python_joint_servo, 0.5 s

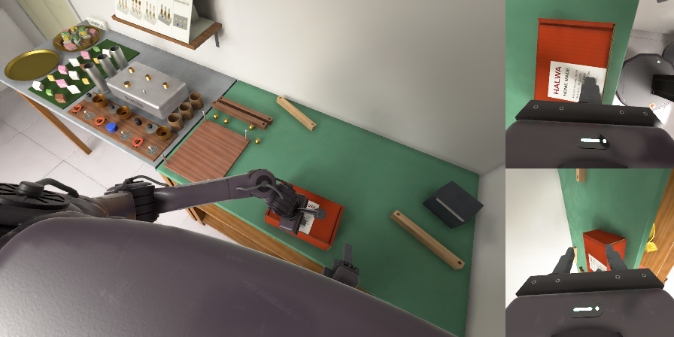R joints -38 27 -44 112 52 -9 104, 314 -168 147, 86 -9 -50, -50 5 -87, 60. L joints 23 22 -62 88 -44 -41 13, 390 -44 88, 15 -39 -91, -98 3 -18, 0. Torso joints 932. Base. Camera 116 24 827, 47 18 -86, 36 -93 0
right.servo_j([-0.664, 0.480, -0.759, 1.947, 0.914, -0.150, 1.819])
right.gripper.move(0.060)
left.servo_j([0.403, 0.389, -1.077, 1.529, -0.762, -0.719, 0.218])
left.gripper.move(0.000)
torso.move(0.932)
base.move(0.000, 0.000, 0.000)

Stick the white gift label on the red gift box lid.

right.servo_j([-0.665, 0.479, -0.760, 1.948, 0.915, -0.150, 1.818])
left.servo_j([0.376, 0.480, -0.943, 1.692, -0.951, -0.760, 0.434])
left.gripper.move(0.038)
